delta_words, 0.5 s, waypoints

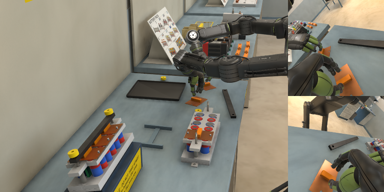R 289 773 1955, 0 100 0, 46 0 -89, 28, tips 15 26 125, 24 68 126, 6 68 125, -10 40 66, -22 39 60. L 219 771 1769, 0 100 0, -62 0 -79, 28, tips 15 -26 124, 24 -69 125, 6 -68 125, -10 -40 67, -21 -39 59. Base. Camera 822, -2 40 91, 100 4 0

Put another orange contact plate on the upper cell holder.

R right 0 open 1t500500500i500500500m500500500r500500500l500500500 L down 35 close 1t500500500i500500500m500500500r500500499l500500500 B500500500
